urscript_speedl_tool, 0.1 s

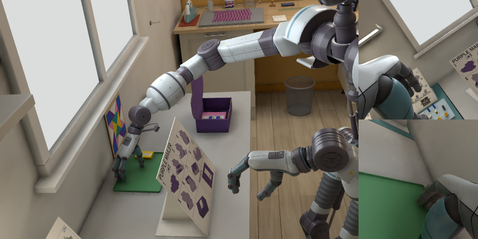R -338 1097 1560, -1 100 -1, -65 -2 -76, 98, tips 22 -2 153, 30 116 155, 5 116 155. L 107 753 932, -41 91 10, 88 42 -21, 50, tips 21 -23 153, 30 -93 154, 6 -93 154. Base. Camera 1941, -6 48 87, 99 11 0

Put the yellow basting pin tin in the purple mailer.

speedl(in_tool([-0.013, 0.018, 0.000, 0.03, -0.07, -0.07]), a=5) # right
rq_move(54) # right
set_thumb([0.000, 0.000, 0.000]) # right
set_index([0.000, 0.000, 0.000]) # right
set_middle([0.000, 0.000, 0.000]) # right
speedl(in_tool([0.000, 0.000, 0.000, 0.00, 0.00, 0.00]), a=5) # left
rq_move(147) # left
set_thumb([0.000, 0.000, 0.000]) # left
set_index([0.000, 0.000, 0.000]) # left
set_middle([0.000, 0.000, 0.000]) # left
set_base([0.000, 0.000, 0.00])
